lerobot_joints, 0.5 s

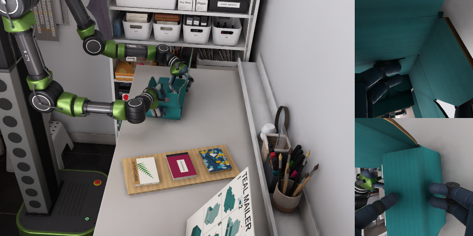R joints 6 0 93 89 -76 78, 552 -65 79, 42 66 -63, -4 -68 -74, 44, tips 0 -32 130, 12 30 131, -12 30 130. L joints 11 12 73 76 -49 147, 630 128 28, 19 -80 -57, 95 1 30, 34, tips 0 24 140, 12 -28 139, -12 -26 144. Torso joints 747. Base. Camera 609 -1318 923, 0 81 -59, 100 3 5
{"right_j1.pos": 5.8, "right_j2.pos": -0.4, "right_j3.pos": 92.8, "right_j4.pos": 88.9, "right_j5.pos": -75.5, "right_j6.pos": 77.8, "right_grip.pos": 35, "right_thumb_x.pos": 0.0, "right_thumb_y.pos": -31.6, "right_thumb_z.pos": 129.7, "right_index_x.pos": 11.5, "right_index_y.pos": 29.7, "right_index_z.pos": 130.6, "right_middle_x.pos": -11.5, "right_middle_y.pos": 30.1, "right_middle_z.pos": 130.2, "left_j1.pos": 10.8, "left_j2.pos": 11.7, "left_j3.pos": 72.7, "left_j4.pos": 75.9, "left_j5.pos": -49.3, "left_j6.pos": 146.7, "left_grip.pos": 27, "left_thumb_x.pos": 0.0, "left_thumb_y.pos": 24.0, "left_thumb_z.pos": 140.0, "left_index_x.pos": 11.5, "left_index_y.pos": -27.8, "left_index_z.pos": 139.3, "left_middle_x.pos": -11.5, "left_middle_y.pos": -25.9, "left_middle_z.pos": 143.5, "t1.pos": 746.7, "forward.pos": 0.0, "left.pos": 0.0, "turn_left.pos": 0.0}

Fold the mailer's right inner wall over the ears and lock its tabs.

{"right_j1.pos": 4.2, "right_j2.pos": -0.2, "right_j3.pos": 95.5, "right_j4.pos": 81.2, "right_j5.pos": -74.7, "right_j6.pos": 80.9, "right_grip.pos": 35, "right_thumb_x.pos": 0.0, "right_thumb_y.pos": -30.6, "right_thumb_z.pos": 129.8, "right_index_x.pos": 11.5, "right_index_y.pos": 29.8, "right_index_z.pos": 130.5, "right_middle_x.pos": -11.5, "right_middle_y.pos": 30.3, "right_middle_z.pos": 129.5, "left_j1.pos": 10.2, "left_j2.pos": 9.9, "left_j3.pos": 72.4, "left_j4.pos": 80.9, "left_j5.pos": -46.6, "left_j6.pos": 138.7, "left_grip.pos": 22, "left_thumb_x.pos": 0.0, "left_thumb_y.pos": 22.3, "left_thumb_z.pos": 127.3, "left_index_x.pos": 11.5, "left_index_y.pos": -23.6, "left_index_z.pos": 128.3, "left_middle_x.pos": -11.5, "left_middle_y.pos": -24.2, "left_middle_z.pos": 130.4, "t1.pos": 745.9, "forward.pos": 0.4, "left.pos": 0.1, "turn_left.pos": 0.0}
